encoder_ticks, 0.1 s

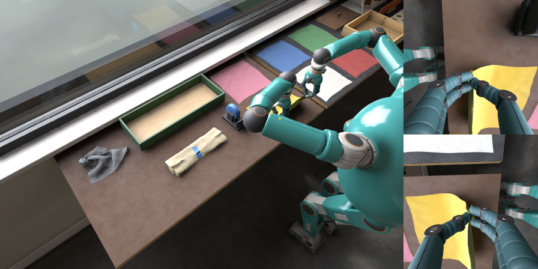R joints 110 62 -74 116 -85 87 79, 446 -117 93, -2 0 -100, -100 -1 2, 0, tips 0 -6 142, 12 5 144, -12 6 144. L joints 115 62 -81 116 -83 82 79, 443 114 91, -3 -1 -100, 100 0 -3, 0, tips 0 6 142, 12 -5 144, -12 -5 145. Torso joints 374. Base. Camera -14 943 1119, 48 -37 -80, -63 -77 -2
3299,2749,1205,3368,1078,3042,2943,0,0,-6,142,12,5,144,-12,6,144,3358,2758,1127,3369,1109,2986,2944,0,0,6,142,12,-5,144,-12,-5,145,374,0,0,2048

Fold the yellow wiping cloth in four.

3299,2748,1208,3351,1081,3043,2927,0,0,9,134,12,-7,138,-12,-7,138,3359,2751,1128,3351,1112,2990,2932,0,0,-10,133,12,8,138,-12,9,138,374,0,0,2048
